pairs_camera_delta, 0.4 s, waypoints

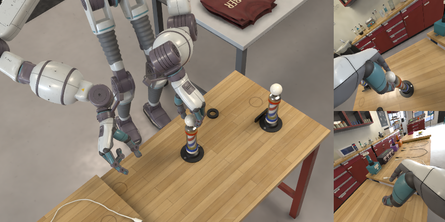R -127 176 1712, 69 69 20, -52 68 -52, 38, tips 21 18 153, 21 98 155, 9 54 93. L 84 28 1734, 6 64 76, -77 -45 45, 22, tips 21 -27 153, 23 -87 155, 9 -54 90. Base. Camera 1565, -6 -64 -77

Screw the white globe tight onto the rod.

R: position x=+0 y=+0 z=+0 grip=+1 thumb thumb_x=+0 thumb_y=+0 thumb_z=+0 index index_x=+0 index_y=+0 index_z=+0 middle middle_x=+0 middle_y=+0 middle_z=-1 | L: position x=+2 y=+0 z=-1 rotation rx=-2.1 ry=-20.2 rz=-24.1 grip=-15 thumb thumb_x=+2 thumb_y=-19 thumb_z=-4 index index_x=+2 index_y=+18 index_z=-4 middle middle_x=+0 middle_y=+0 middle_z=-7 | base forward=+0 left=+0 turn_left=+0.0
